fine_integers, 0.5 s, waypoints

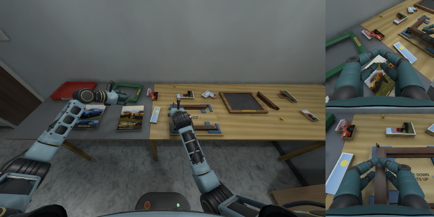R 580 -80 73, 79 0 -62, 0 -100 0, 0, tips 19 -8 131, 19 5 131, -19 20 131, -19 -18 131. L 613 216 152, 58 -57 -58, -70 -71 0, 0, tips 19 5 131, 19 -9 131, -19 -11 131, -19 9 131. Base. Head 0 48. Camera 132 2 592, 67 0 -74, 0 -100 0
57959,-8033,7257,28217,8,13697,0,1856,-800,13077,1857,513,13071,-1857,1991,13111,-1857,-1781,13129,61337,21565,15190,23336,-9541,12089,0,1857,455,13074,1857,-855,13070,-1857,-1130,13079,-1857,913,13109,0,0,0,10,8363

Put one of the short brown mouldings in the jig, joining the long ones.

58066,-8096,6577,28247,11,13627,38,1856,-659,12947,1857,145,12924,-1857,1490,12986,-1857,-1288,12995,61330,21566,15189,23338,-9543,12086,0,1857,187,12996,1857,-538,12957,-1857,-621,12904,-1857,397,12924,-7,-14,1,37,8372
